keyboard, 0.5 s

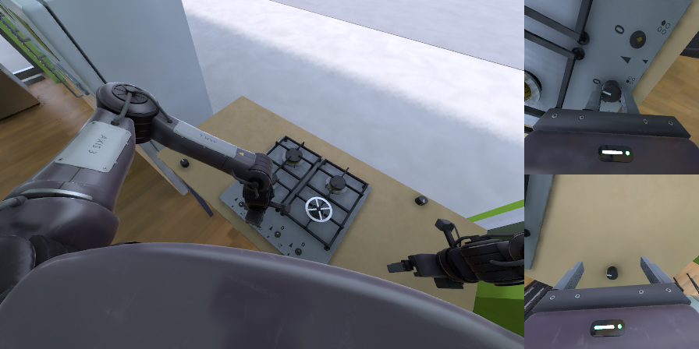R 427 576 41, 0 100 0, 100 0 -5, 106. L -13 650 219, 0 100 0, -34 0 -94, 32. Base. Head 10 58. Camera 1535, 0 85 53, 100 0 0

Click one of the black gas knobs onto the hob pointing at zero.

R> w1 L> r9 w1 x10
